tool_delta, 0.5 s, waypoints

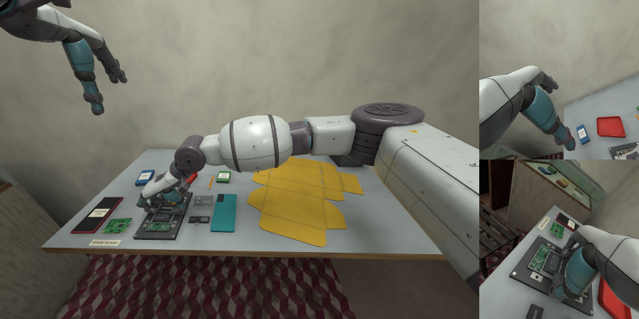R -249 433 363, -3 100 0, -100 -3 2, 27, tips 24 25 134, 25 91 136, 9 55 85. L -322 61 424, -7 94 34, 13 35 -93, 119, tips 22 14 152, 30 -130 154, 6 -130 154. Base. Camera 1251, 0 52 85, 100 0 0

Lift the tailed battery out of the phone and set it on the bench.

R454488480499500500486t501512497i502490496m500501496 L500500500 B500500500
